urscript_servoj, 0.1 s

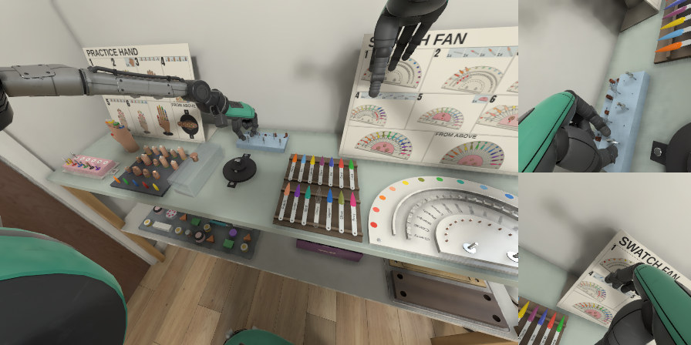R joints 111 17 -69 83 -120 97 -121, 602 4 257, 0 0 -100, 100 0 0, 96, tips 15 -12 123, 21 106 124, 4 106 125, -13 107 122, -28 104 102. L joints -39 124 32 92 120 -23 -28, 631 316 45, 18 9 -98, -78 61 -8, 5, tips 15 -32 124, 16 -61 125, 7 -44 74, -9 -40 66, -21 -39 59. Torso joints 162. Camera 181 37 404, 61 35 -71, 40 -91 -10
servoj([1.9314, 0.2928, -1.2041, 1.4492, -2.0897, 1.6901, -2.1097]) # right
rq_move(0) # right
set_thumb([0.015, -0.012, 0.123]) # right
set_index([0.021, 0.106, 0.124]) # right
set_middle([0.004, 0.106, 0.125]) # right
set_ring([-0.013, 0.107, 0.122]) # right
set_little([-0.028, 0.104, 0.102]) # right
servoj([-0.6891, 2.1564, 0.5662, 1.6014, 2.0919, -0.4018, -0.4801]) # left
rq_move(242) # left
set_thumb([0.015, -0.032, 0.124]) # left
set_index([0.016, -0.061, 0.125]) # left
set_middle([0.007, -0.044, 0.074]) # left
set_ring([-0.009, -0.040, 0.066]) # left
set_little([-0.021, -0.039, 0.059]) # left
set_torso([0.162])

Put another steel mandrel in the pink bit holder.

rq_move(253) # left
set_thumb([0.015, -0.038, 0.124]) # left
set_index([0.016, -0.056, 0.125]) # left
set_middle([0.006, -0.044, 0.074]) # left
set_ring([-0.010, -0.040, 0.066]) # left
